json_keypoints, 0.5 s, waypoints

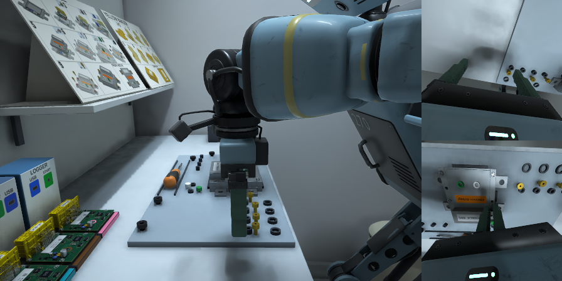R 459 60 84, 0 0 -100, -27 96 0, 8. L 447 327 93, 0 0 -100, 1 -100 0, 101. Base. Camera 451 759 308, 8 -97 -23, -100 -7 -4
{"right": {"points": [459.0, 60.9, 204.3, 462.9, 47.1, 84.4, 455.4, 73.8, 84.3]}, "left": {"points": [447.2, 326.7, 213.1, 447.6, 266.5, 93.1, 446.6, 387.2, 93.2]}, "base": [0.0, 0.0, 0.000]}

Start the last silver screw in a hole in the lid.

{"right": {"points": [457.7, 61.8, 195.6, 460.7, 51.9, 75.6, 455.3, 71.1, 75.6]}, "left": {"points": [447.3, 326.8, 212.9, 447.7, 266.5, 92.8, 446.6, 387.2, 93.0]}, "base": [0.0, 0.1, 0.000]}
